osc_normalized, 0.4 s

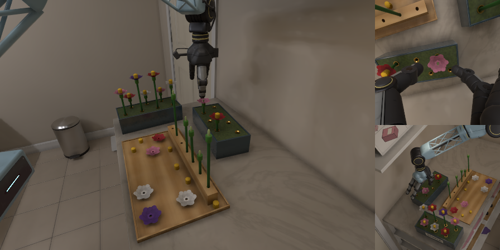R 721 485 189, 0 1 -100, 15 99 1, 58, tips 0 -41 175, 30 122 160, 0 40 178, -30 121 160. Camera 543 -266 479, 13 85 -51, 98 -18 -5

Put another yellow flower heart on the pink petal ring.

[-0.340, -0.113, 0.279, 0.004, 0.006, 0.436, 0.43, 0.000, 0.053, 0.001, 0.000, 0.006, -0.005, 0.000, -0.051, 0.000, 0.000, 0.000, 0.000]
